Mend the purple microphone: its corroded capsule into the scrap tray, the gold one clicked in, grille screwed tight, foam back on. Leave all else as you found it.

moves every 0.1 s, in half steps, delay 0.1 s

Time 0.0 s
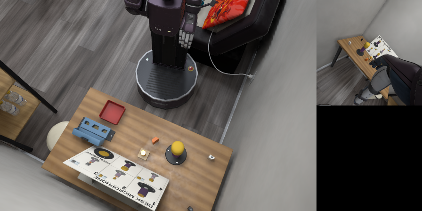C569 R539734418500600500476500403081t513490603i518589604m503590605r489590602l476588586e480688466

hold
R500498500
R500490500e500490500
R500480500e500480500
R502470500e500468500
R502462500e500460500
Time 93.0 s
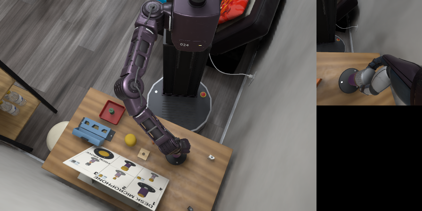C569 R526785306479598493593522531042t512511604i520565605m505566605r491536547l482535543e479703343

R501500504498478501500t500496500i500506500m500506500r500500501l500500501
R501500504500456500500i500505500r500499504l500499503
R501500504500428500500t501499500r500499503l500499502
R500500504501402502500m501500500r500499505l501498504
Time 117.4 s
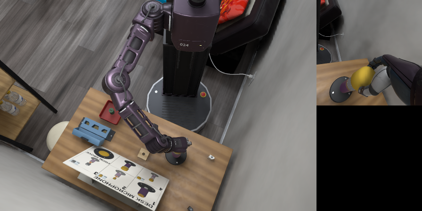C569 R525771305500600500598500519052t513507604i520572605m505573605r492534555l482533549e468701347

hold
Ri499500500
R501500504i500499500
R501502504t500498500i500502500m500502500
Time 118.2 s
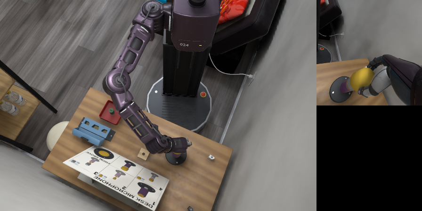C569 R525773305500600500598500519056t513506605i520574605m505574605r492534555l482533549e468701347

R503516503r500500501
R501518502
R501522502
R503522503
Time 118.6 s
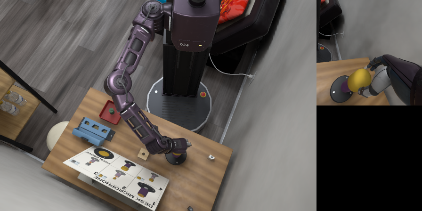C569 R525777305500600500598500519055t513506605i520574605m505573605r492534555l482533550e468704346

R503520503
R501518502
R501516502r500499500
R503510501
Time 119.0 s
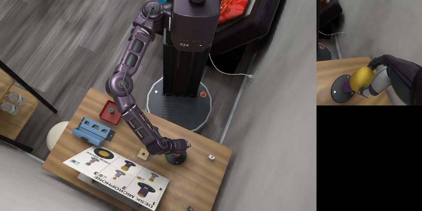C569 R525781305500600500598500519056t513505604i520574605m505574605r492534555l482533550e469707346

R503506501
hold
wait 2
Rt500493500i500507500m500507500
Rt500492500
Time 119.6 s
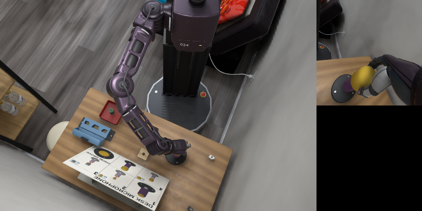C569 R525782305500600500598500519056t513505604i520574605m505574605r492533555l482533550e470708346

Rt500494500
hold
hold
hold
R503486503
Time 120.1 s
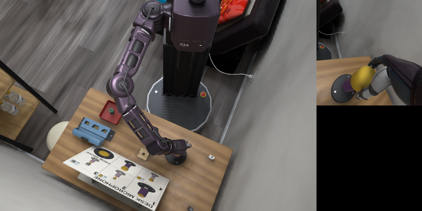C569 R525782305500600500598500519070t513498605i520581605m505580605r492533555l482533550e470708346

R503466503
R499440503
R491422506
R475424512500502500500
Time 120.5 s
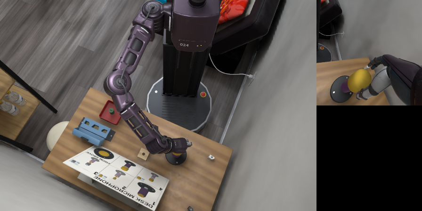C569 R525774306499600500598501519070t513498605i520581605m505580605r492533555l482533550e468704347

R448442520500508500500
R427464528502516499500
R420478531502522499500
R429486528500520500500e437480548
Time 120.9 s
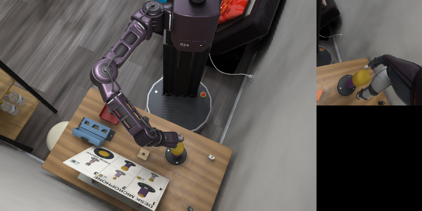C569 R514763310500600500599500511070t513498605i520581605m505580605r492533555l482533550e457695352

R444490522500514500500e453484540
R462494517500508500500e470490527
R475496512
R486496508
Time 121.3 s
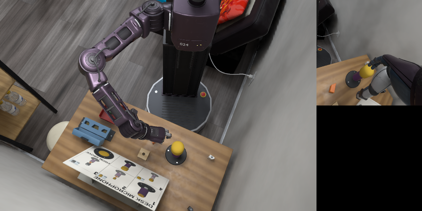C569 R503762314500600499600500502070t513498605i520581605m505580605r492533555l482533550e447691361

hold
hold
hold
hold
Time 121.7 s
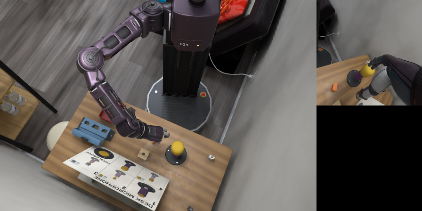C569 R501761314500600499600500502070t513498605i520581605m505580605r492533555l482533550e445691362

hold
hold
hold
hold
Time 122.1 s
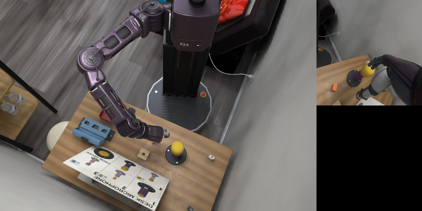C569 R501761314500600499600500502070t513498605i520581605m505580605r492533555l482533550e446691362

hold
hold
hold
hold
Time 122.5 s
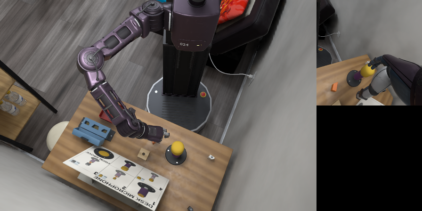C569 R501761314500600499600500502070t513498605i520581605m505580605r492533555l482533550e446691362

done
